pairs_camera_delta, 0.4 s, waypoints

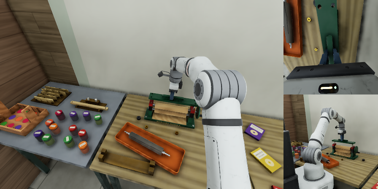R 188 13 815, 0 78 63, 24 -61 75, 16. Camera 728, 0 -77 -63

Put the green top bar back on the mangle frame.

position x=+0 y=+8 z=+7 rotation rx=+0.0 ry=+0.0 rz=+0.0 grip=-8
